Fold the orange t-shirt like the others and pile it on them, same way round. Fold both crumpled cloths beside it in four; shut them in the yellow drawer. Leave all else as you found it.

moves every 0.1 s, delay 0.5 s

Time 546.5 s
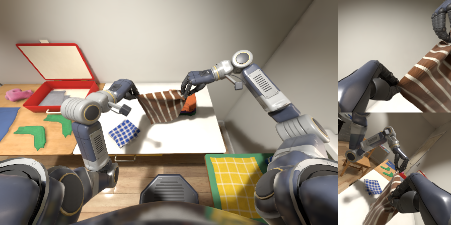C555 R516594340456590495411456491000t512544624i522547625m501550626r488547622l472549610e603585289 L460594340521588543477547415000t516458625i522449626m506454626r488453622l473451610e432631263 E500554

hold
hold
hold
hold
hold
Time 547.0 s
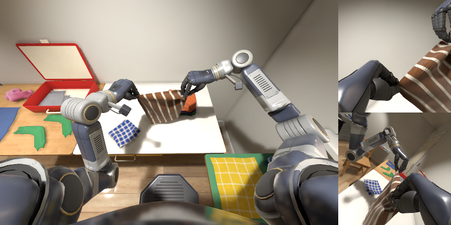C555 R516594340457590495411456490000t512544624i522547625m501550626r488547622l472549610e603585289 L459595340521588543477547415000t516458625i522449626m506454626r488453622l473451610e433631263 E500554

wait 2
R499499498500506500500
R499499497500512500500 L499499498
R499499495500513500500e511502485 L498499497
R498499495500513500500e510500486
R498499496500513500500e510499486 L498499498
R498499497500513500500e509500487 L498499498
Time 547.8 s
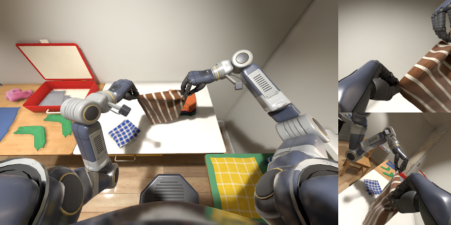C555 R516594340457590495411456490000t512544624i522547625m501550626r488547622l472549610e603585289 L459595340521588543477547415000t516458625i522449626m506454626r488453622l473451610e433631263 E500554

R498498496500513500500 L498498498
R498499496500513500500 L498498498
R498499496501513500500 L498499497
R498499496501513500500
R498498497500513500500e508489492 L499499497
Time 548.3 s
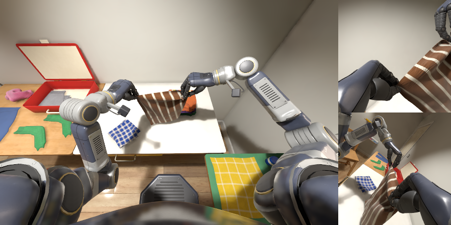C555 R515594339457590505411456511000t512544624i522547625m501550626r488547622l472549610e608586282 L459594339521588543477547415000t516458625i522449626m506454626r488453622l473451610e433631262 E500554

R498499497500513500500 L498498498
R497499496500513500500 L498499498
R498499496500513500500 L498499498
R498499496500513500500 L498498497
R497499496500513500500e503488501
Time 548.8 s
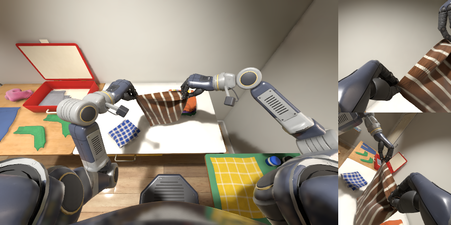C555 R514594338459590516416456533000t512544624i522547625m501550626r488547622l472549610e613584275 L458594339521588543477547415000t516458625i522449626m506454626r488453622l473451610e432631263 E500554

R497499496500513499500 L498499498
R498498497500513500500 L498499498
R499498498500508500500
hold
hold
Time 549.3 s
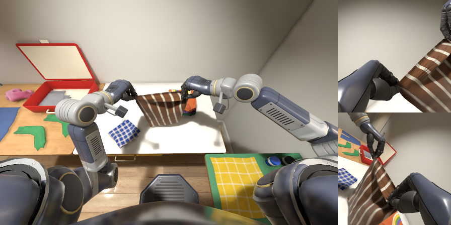C555 R514594337464590525427456552000t512544624i522547624m501550627r488547622l472549610e616577273 L458594338521588543477547415000t516458625i522449626m506454626r488453622l473451610e432631263 E500554

hold
hold
hold
hold
hold
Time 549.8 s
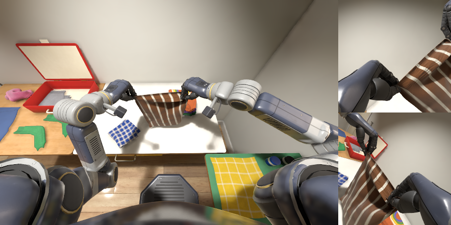C555 R513593336469590531436456564000t512544624i522547624m501550627r488547622l472549610e616577274 L457593338521588543477547415000t516458625i522449626m506454626r488453622l473451610e432631263 E500554

hold
hold
hold
hold
hold
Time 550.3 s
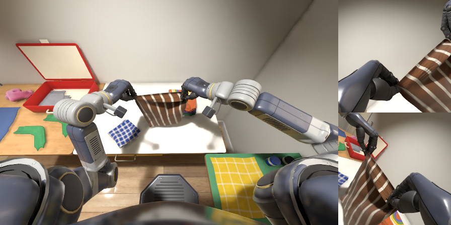C555 R513593336469590531436456563000t512544624i522547624m501550627r488547622l472549610e616577274 L457593338521588543477547415000t516458625i522449626m506454626r488453622l473451610e432631263 E500554

hold
hold
hold
hold
hold
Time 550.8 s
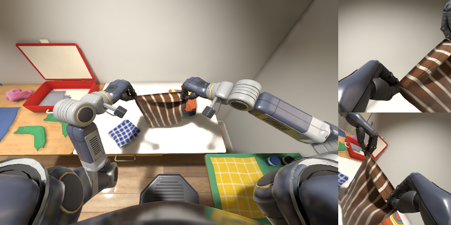C555 R513593336469590531436456563000t512544624i522547624m501550627r488547622l472549610e616577274 L457593338521588543477547415000t516458625i522449626m506454626r488453622l473451610e432631263 E500554

R503503499500499499500 L506493499
R506506499499497498500 L513486499
R508508500498495498500 L516483500
R508508500498495498500e505490494 L516484500
R507507499498496498500 L516484500
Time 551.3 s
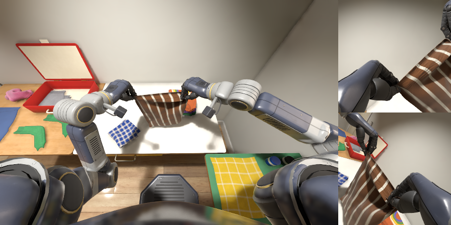C555 R513593336469590531436456563000t512544624i522547624m501550627r488547622l472549610e616577274 L457593338521588543477547415000t516458625i522449626m506454626r488453622l473451610e432631263 E500554

R507507499498496498500 L515484500
R507507499498495498500 L515484500
R507507499498495498500 L516484499
R507507499498496498500 L515484499
R506506500499496498500e500499499 L514485500
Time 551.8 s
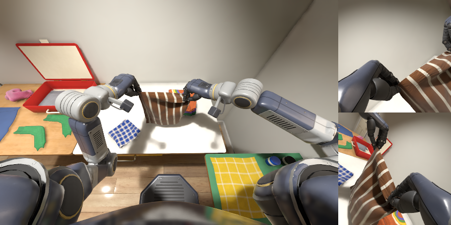C555 R516597337470592526431460560000t512544624i521547624m501551627r488547622l472549610e618574271 L464586338521588543477547415000t516458625i522449626m506454626r488453622l473451610e430627273 E500554

R504504499e500498499 L508490500
R501501499500499499500 L502496499
L499499498501500500500
hold
hold
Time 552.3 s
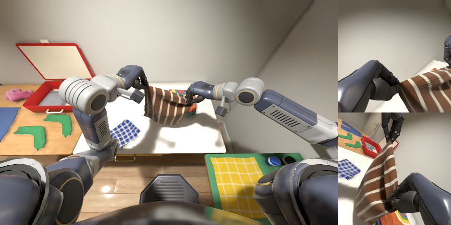C555 R520601336471594520424465555000t512544624i521546624m501551627r488547622l472549610e619573269 L473578338521588543477547415000t516458625i522449626m506454626r488453622l473451610e431619287 E500554

hold
R502498498t508532482i497483491m504487493r500501500l500501500
R504495497t505515493i499498498m503498497r499510501l498509501
R505495497t503488500i500517501m502515499r499523501l498522501
R504496497t503474501i501528502m502523499r499525501l500523500
